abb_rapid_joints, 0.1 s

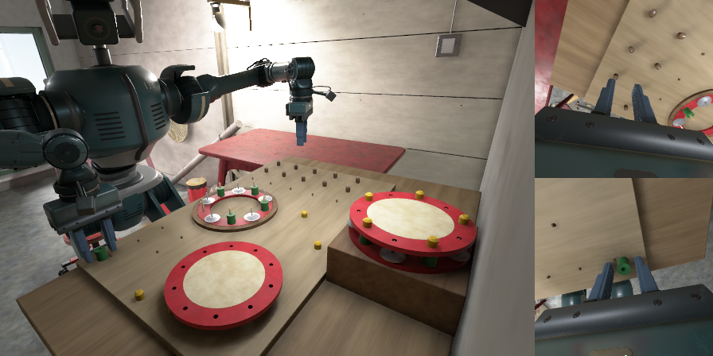R joints 109 60 -115 139 -91 77 -103, 301 -209 35, 0 0 -100, 0 -100 0, 34. L joints 127 80 -119 113 -81 94 -128, 378 387 120, 0 0 -100, 34 -94 0, 28. Torso joints 269. Base. Camera 869 -348 376, -60 69 -40, 77 64 -5
T_ROB_R: MoveAbsJ [108.6,60.1,-115.3,138.7,-90.7,77.3,-103.4], vmax, fine, tool0;
T_ROB_R: g_MoveTo 34.4;
T_ROB_L: MoveAbsJ [126.9,79.6,-118.7,113.3,-81.1,94.4,-127.8], vmax, fine, tool0;
T_ROB_L: g_MoveTo 27.7;
Set_torso [269.3];
Set_base [0.0,0.0,0.0];

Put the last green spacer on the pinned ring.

T_ROB_R: MoveAbsJ [108.5,60.1,-115.3,138.6,-90.7,77.3,-103.6], vmax, fine, tool0;
T_ROB_R: g_MoveTo 10.4;
Set_base [-0.2,-0.1,0.0];
